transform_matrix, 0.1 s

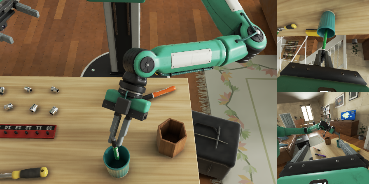R 445 -227 301, 36 93 -7, 93 -36 1, 110. L 731 58 180, 73 -27 -62, 35 94 0, 11. Camera 1041 130 832, -58 -2 -81, -4 100 0
right matrix: 0.016 0.934 0.356 0.445 0.069 -0.356 0.932 -0.227 0.997 0.009 -0.070 0.301; gripper: 0.110
left matrix: -0.585 0.345 0.734 0.731 0.217 0.939 -0.268 0.058 -0.782 0.003 -0.624 0.180; gripper: 0.011

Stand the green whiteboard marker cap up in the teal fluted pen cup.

right matrix: 0.015 0.934 0.356 0.445 0.069 -0.356 0.932 -0.228 0.997 0.010 -0.070 0.301
left matrix: -0.584 0.345 0.735 0.731 0.217 0.939 -0.268 0.059 -0.783 0.003 -0.623 0.143; gripper: 0.000
